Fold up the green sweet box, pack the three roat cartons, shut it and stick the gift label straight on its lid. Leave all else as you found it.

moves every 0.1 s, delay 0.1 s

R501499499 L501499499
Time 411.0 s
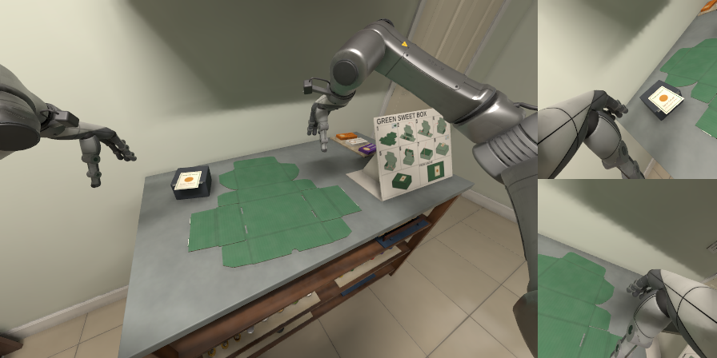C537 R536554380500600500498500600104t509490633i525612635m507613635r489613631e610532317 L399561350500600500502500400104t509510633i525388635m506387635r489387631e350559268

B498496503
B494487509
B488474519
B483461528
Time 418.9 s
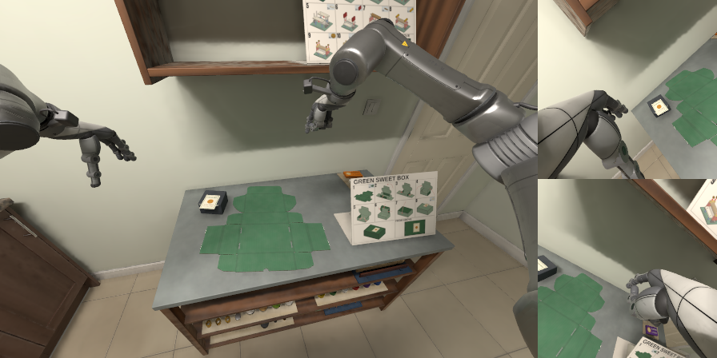C537 R536553380500600500498500600000t527586601i531619631m505543571r489540563e610532317 L399561350500600500502500400104t509511633i525387635m506387635r489387631e350559268

Rt500499501 Lt498521490i500475484m500482489r500489494
Lt498524484i500472479m500477482r500475483
Lt498518486i500484484m500480482r500475481
Li500493491r500484486
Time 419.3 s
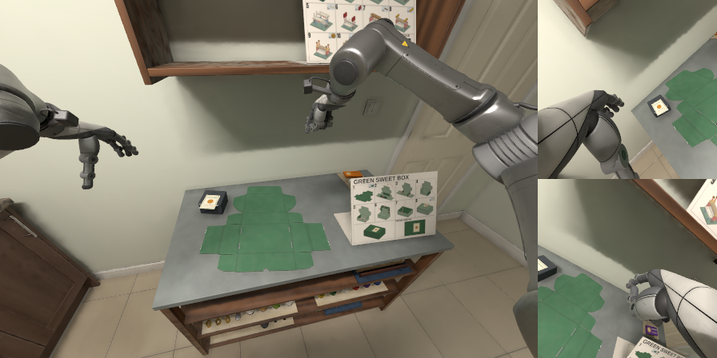C537 R536553380500600500498500600000t527586601i531619631m505543571r489541563e610532317 L399561350500600500502500400104t506534620i525361618m507366620r489368620e350559268

Li500498496r500493492
Lr500498497
hold
R499500498500500501500
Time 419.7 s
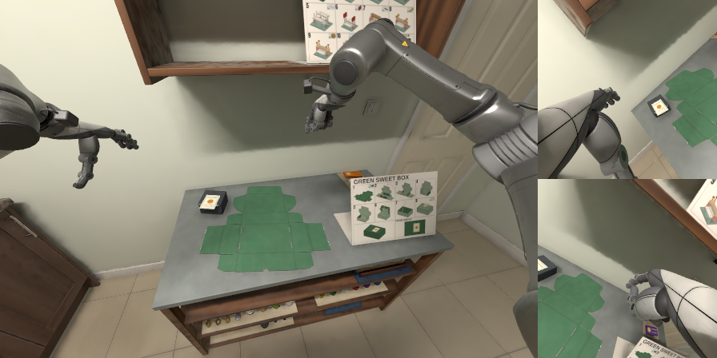C537 R536553380500600500498500600000t527586601i531619631m505543571r489541563e610532317 L399561350500600500502500400104t506539615i525358612m507357612r488357608e350559268

R494504496498499504500
R486510493495499509500
R477516490492499514500e498514504
R469519486489499520500e499521504
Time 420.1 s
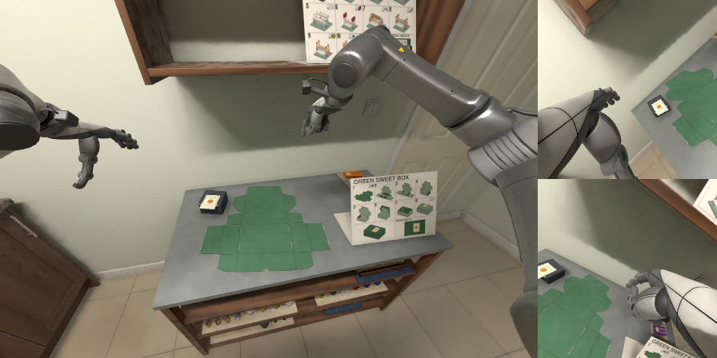C537 R530558377489599493496506600000t527586601i531619631m505543571r489541563e610536318 L399561350500600500502500400104t506539615i525358612m507357612r488357608e350559268

R462520481486499526500e499528504
R456519476482500531500e500536503
R453514474476503536500e498540503
R453506473470506540500e496547502
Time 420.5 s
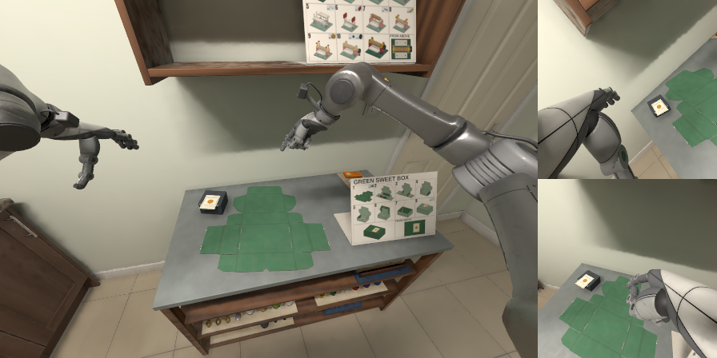C537 R508564366445577467489532594000t527586601i531619631m505543571r489541563e610548319 L399561350500600500502500400104t506539615i525358612m507357612r488357608e350559268

R456497475465509544500e496554499
R464486481459512547500e498557494
R476478493451516549500e498562489
R491474509444518551500e496567484
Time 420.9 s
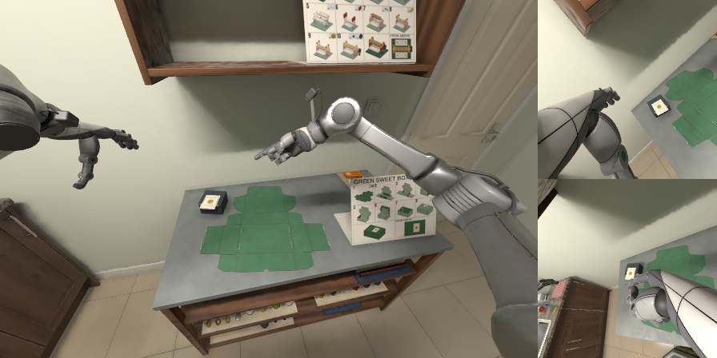C537 R493555361410501457470570565000t527586601i531619631m505543571r489541563e609570317 L399561349500600500502500400104t506539615i525358612m507357612r488357608e350559268

R509474527438520552500e495568479
R526476542434521553500e495565474
R536476545436520551500e495555475
R538475538443518546500e495541479
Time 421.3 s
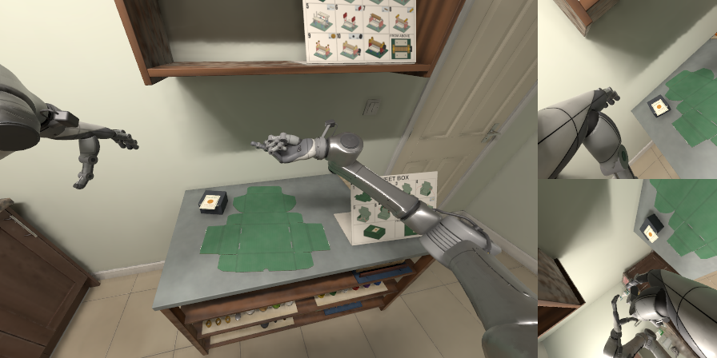C537 R503542379434427518428568513000t527586601i531618631m505543571r489541563e608593308 L399561349500600500502500400104t506539615i525358612m507357612r488357608e350559267

R536476528449515542500e495530484
R536483521452512540500e495524486
R536498517452510539500
R536517516450508538500
